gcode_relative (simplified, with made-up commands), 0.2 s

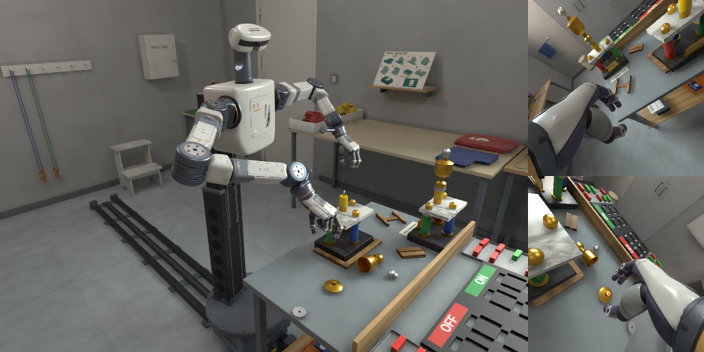R 513 -243 172, 1 0 -100, 99 11 1, 51, tips 15 14 124, 24 80 126, 6 80 125, -10 40 65, -22 40 59. L 401 300 202, 0 0 -100, -97 26 0, 35, tips 15 -22 124, 24 -72 125, 6 -72 126, -10 -40 66, -21 -39 60. Base. Camera 870 -1145 775, -50 78 -38, 85 53 -3

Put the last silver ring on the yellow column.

T1 G91 G1 X3.4 Y-46.9 Z-22.3 A0.1 B0.0 C-3.4 S50.8
T1 M100 (ring) 0.0 -0.3 1.3
T1 M100 (little) 0.9 -1.1 0.7
T2 G91 G1 X0.0 Y0.0 Z0.0 A0.0 B0.0 C0.0 S35.1
